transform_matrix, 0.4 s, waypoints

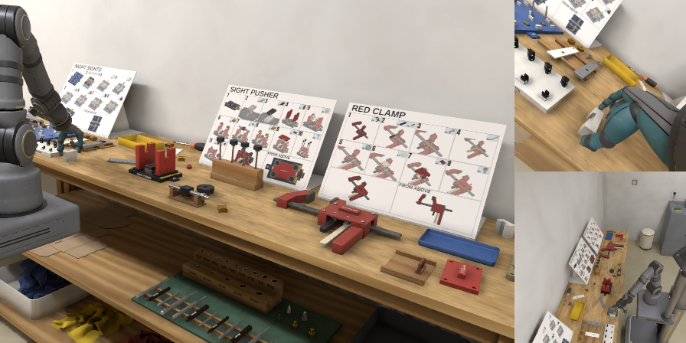R 378 242 32, -1 21 -98, 100 2 0, 35, tips 13 7 104, 13 73 105, 5 37 63. Base. Camera -452 -1025 422, 81 52 -28, 56 -83 7
matrix: -0.016 1.000 -0.006 0.378 0.977 0.017 0.212 0.242 0.212 -0.002 -0.977 0.032; gripper: 0.035; thumb: 0.013 0.007 0.104; index: 0.013 0.073 0.105; middle: 0.005 0.037 0.063
base: 0.000 0.000 0.000

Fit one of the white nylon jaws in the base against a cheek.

gripper: 0.026; thumb: 0.013 0.014 0.104; index: 0.013 0.066 0.105
